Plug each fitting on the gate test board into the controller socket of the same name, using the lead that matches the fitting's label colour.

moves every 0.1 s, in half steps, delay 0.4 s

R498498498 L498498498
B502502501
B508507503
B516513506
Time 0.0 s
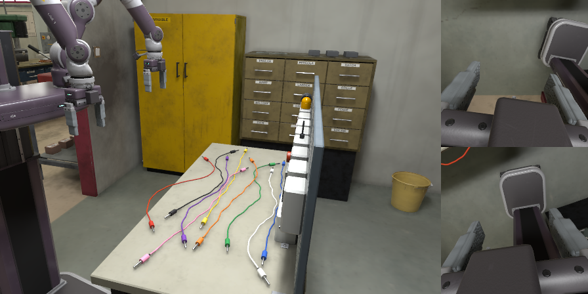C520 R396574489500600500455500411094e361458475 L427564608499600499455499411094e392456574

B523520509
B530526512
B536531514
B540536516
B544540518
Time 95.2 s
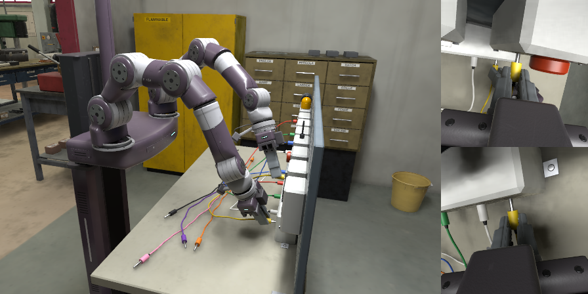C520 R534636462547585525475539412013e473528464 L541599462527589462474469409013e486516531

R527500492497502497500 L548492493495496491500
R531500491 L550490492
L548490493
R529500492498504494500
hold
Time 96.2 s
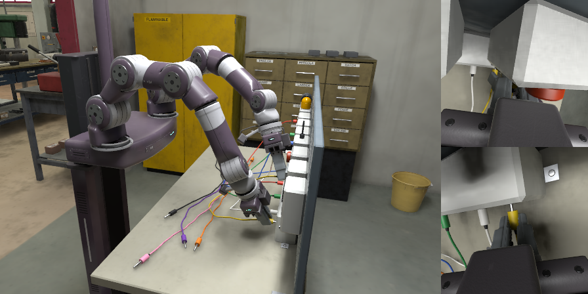C520 R536636461546585525475540412013e475530463 L546600460527589463474469408012e489522529

R544496488 L542496493
R542498488
R540496489
R539496489
hold
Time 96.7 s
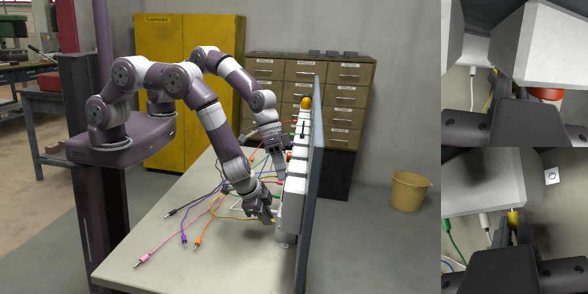C520 R538635461546585525475540412013e476530463 L546600460528589463475469408012e489523529

hold
hold
R537498490
R539498489
R539498489
R540498489
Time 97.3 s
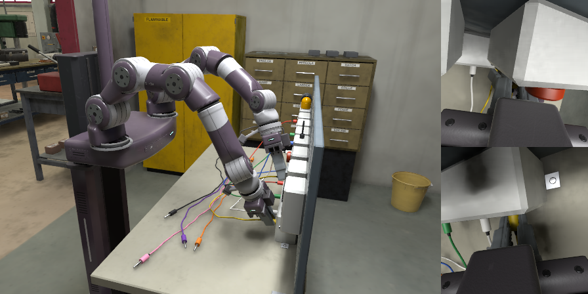C520 R539636461546585525475540412013e477531463 L546600460528589463475469408012e489523529

hold
hold
hold
R519498495496504495500 L520494498496496493500
R506500500497502497500 L504494501496498495510
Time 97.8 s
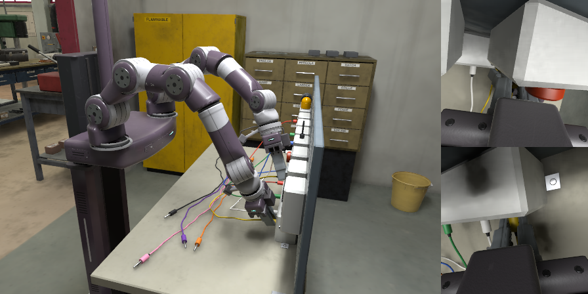C520 R539636460545585526475540412013e477531462 L546600460528589463475469408012e489523529

R502500501 L501494504499498496506
L502496506
hold
hold
hold
hold
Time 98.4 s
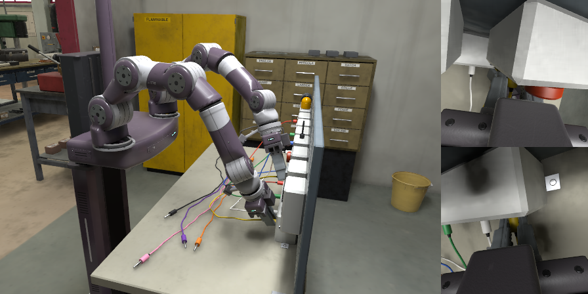C520 R539636460546585525475539412013e476529463 L546599460528588462475469408022e488520529

L495496505498500499500
L490494509498502499500
L490498507
L495498504
hold
